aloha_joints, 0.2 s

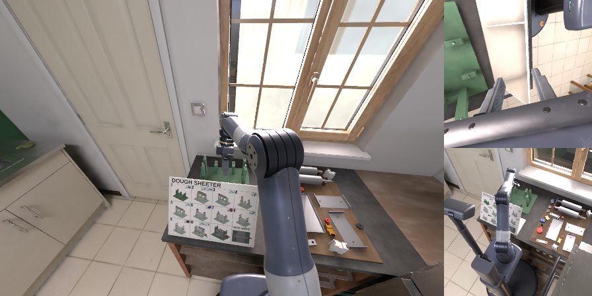R joints -20 44 56 10 102 100, 496 199 302, -41 4 -91, -90 -18 40, 47. Torso joints 559. Base. Camera 28 163 798, 78 8 -61, 10 -99 0
[-0.346, 0.776, 0.972, 0.180, 1.777, 1.749, 0.42, 0.559, 0.000, 0.000, 0.000]

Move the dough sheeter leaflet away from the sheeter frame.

[-0.428, 0.820, 0.927, 0.203, 1.812, 1.967, 0.42, 0.559, 0.000, 0.000, 0.000]
